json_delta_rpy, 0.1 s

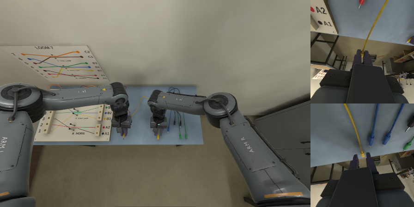R 337 -18 36, -50 1 -87, -2 -100 0, 25. L 324 177 117, -50 3 -87, -6 -100 0, 11. Base. Head 0 69. Camera 216 0 861, 36 0 -93, 0 -100 0

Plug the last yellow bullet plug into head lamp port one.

{"right": {"position": {"x": -2.8, "y": 0.8, "z": -4.8}}, "left": {"grip": 0.00}}
